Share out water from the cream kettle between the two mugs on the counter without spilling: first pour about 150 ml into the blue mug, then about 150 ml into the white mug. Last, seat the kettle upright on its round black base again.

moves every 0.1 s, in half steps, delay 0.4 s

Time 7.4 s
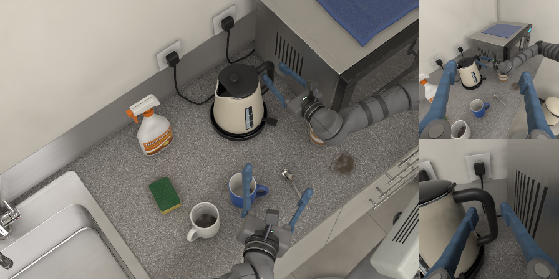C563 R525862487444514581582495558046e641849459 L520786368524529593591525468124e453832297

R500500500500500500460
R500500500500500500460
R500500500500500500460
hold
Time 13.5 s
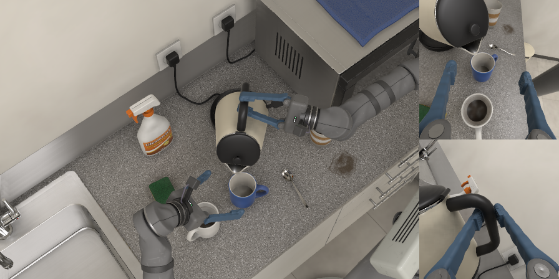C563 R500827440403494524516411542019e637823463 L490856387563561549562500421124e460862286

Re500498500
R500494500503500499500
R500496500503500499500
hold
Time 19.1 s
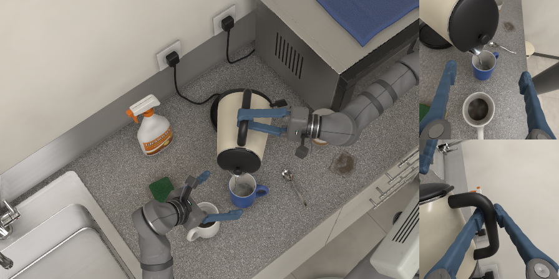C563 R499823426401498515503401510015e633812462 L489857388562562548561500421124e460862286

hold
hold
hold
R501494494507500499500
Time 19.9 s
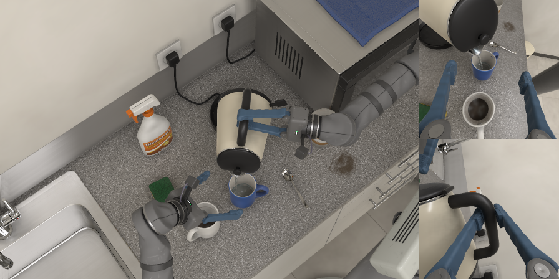C563 R499823426401499515503400509015e633811462 L489857388562562548561500421124e460862286

R499492493509498500500
R501494494509498500500
R500494496509500500500
hold
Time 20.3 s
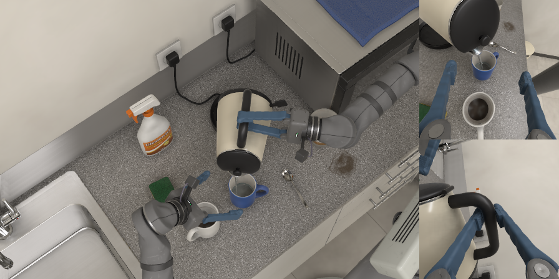C563 R499822424401498515503400506015e631810462 L489857388562562548561500421124e460862286

hold
hold
hold
hold
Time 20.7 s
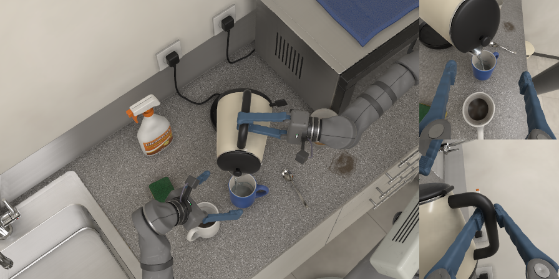C563 R499822423401498515503400504015e631810462 L489857388562562548561500421124e460862286

hold
hold
hold
R500494496507500499500
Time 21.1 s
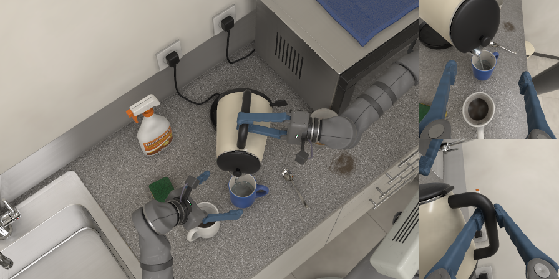C563 R499822423401498515503400504015e631810462 L489857388562562548561500421124e460862286

R499492493
R500492491509500500500
R499494493
R501494494509500500500
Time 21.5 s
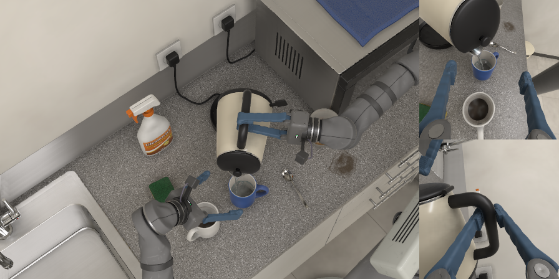C563 R499821423401498515503400504015e631810462 L489857388562562548561500421124e460862286

R499496497
R502500510500500500500
R501506523490500502500
R502510535484500501500
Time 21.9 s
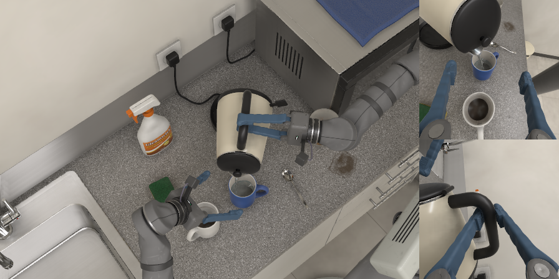C563 R499821422401498515503400502015e630809462 L489857388562562548561500421124e460862286

R504512536484500501500
R502508526489500499500
hold
hold
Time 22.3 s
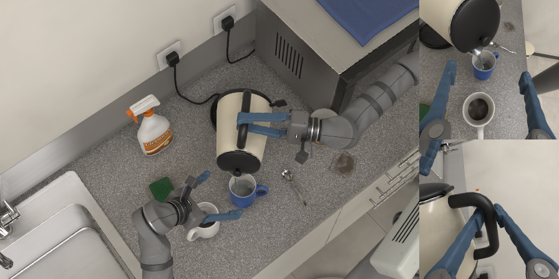C563 R499822424401498514503400506015e631810462 L489857388562562548561500421124e460862286

hold
hold
hold
hold
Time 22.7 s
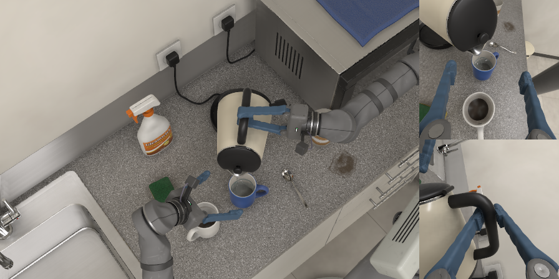C563 R499824428401499514503401514015e635813462 L489857387562562548561500421124e460862286

hold
hold
hold
hold
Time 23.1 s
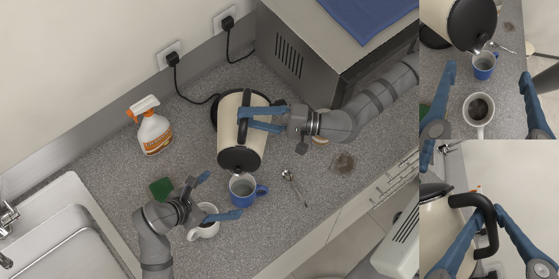C563 R499824428401499514503401514015e634813462 L489857388562562548561500421124e460862286

hold
hold
hold
hold
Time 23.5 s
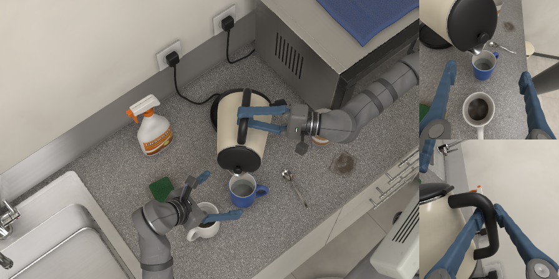C563 R499824428401499514503401514015e634813462 L489857388562562548561500421124e460862286

hold
hold
hold
hold
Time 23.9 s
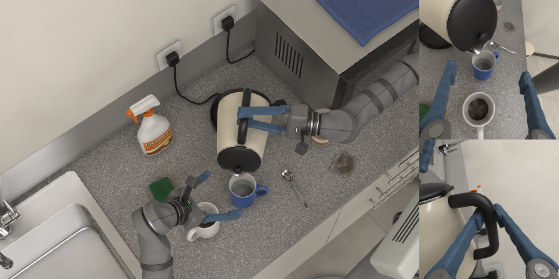C563 R499824428401499514503401514015e634813462 L489857388562562548561500421124e460862286

hold
hold
hold
hold
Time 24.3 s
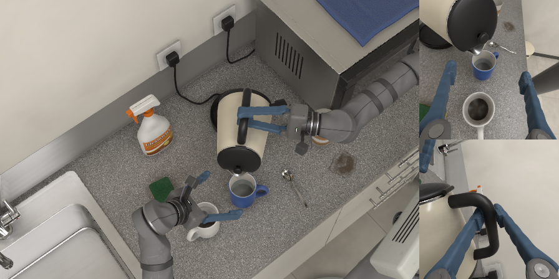C563 R499824428401499514503401514015e634813462 L489857388562562548561500421124e460862286

hold
hold
hold
hold
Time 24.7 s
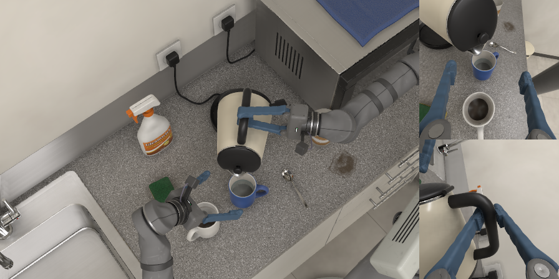C563 R499824428401499514503401514015e634813462 L489857388562562548561500421124e460862286

hold
hold
R495492493504502502500 L491500491
R488488485504506502500 L480500483
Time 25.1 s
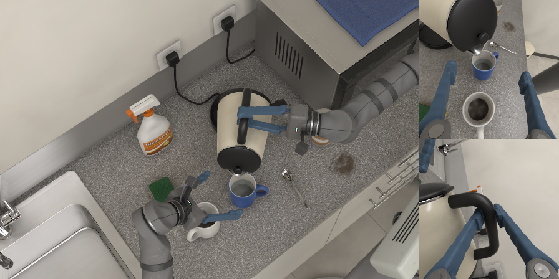C563 R499824428401499514503401514015e634813462 L489857388562562548561500421124e460862286

R476482472502508501500 L464500470
R466478462502512501500 L451500459
R452474448504516502500 L439498448
R443476437504520502500 L429500441
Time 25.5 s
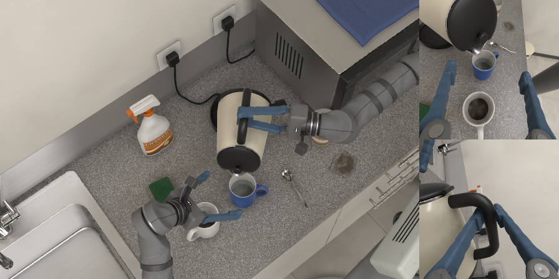C563 R499823427401499516503401514015e633813462 L488857386562562548561500421124e460861285

R438478429504522502500 L425500436
R438486429502522501500 L425500436e498474452
R444492435504518502500 L431500442
R452498446504516502500 L439500448
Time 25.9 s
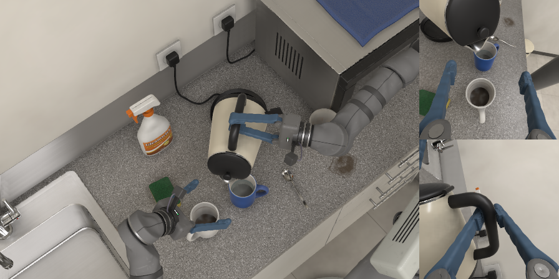C563 R492820420403499525504401514015e615810460 L478857379562562548561500421124e459858277

R467498460504512502500 L453498460
R478498473 L467498472
R489496486 L481500484
R495496493 L492500494
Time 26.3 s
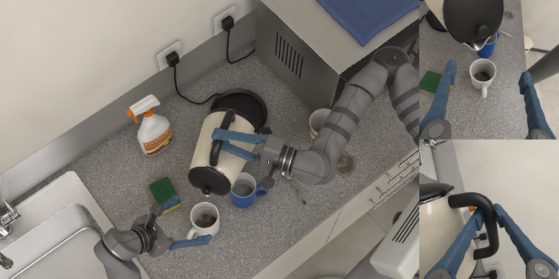C563 R483819410406499535506401514015e596810454 L467858370563561548561500421124e459854271

R499496497
hold
hold
hold
